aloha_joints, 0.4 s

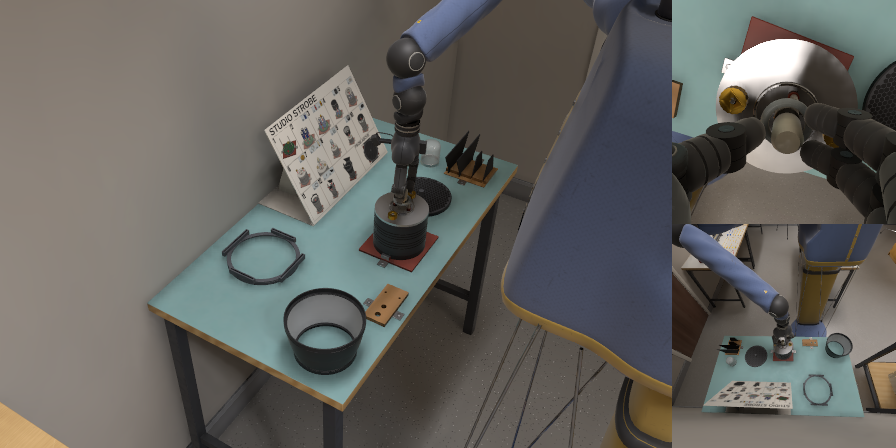R joints 91 55 -122 119 -61 -15 -135, 576 -335 947, 0 0 -100, 27 -96 0, 27, tips 0 -26 177, 15 24 178, -15 24 178. Torso joints 922. Base. Camera -36 996 2070, 40 -65 -65, -85 -52 0
[1.586, 0.954, -2.137, 2.080, -1.071, -0.256, -2.361, 0.18, 0.000, -0.026, 0.177, 0.015, 0.024, 0.178, -0.015, 0.024, 0.178, 0.922, 0.000, 0.000, 0.000]

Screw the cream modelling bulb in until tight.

[1.601, 0.951, -2.159, 2.084, -1.060, -0.250, -2.904, 0.18, 0.000, -0.026, 0.177, 0.015, 0.024, 0.178, -0.015, 0.024, 0.178, 0.922, 0.000, 0.000, 0.000]
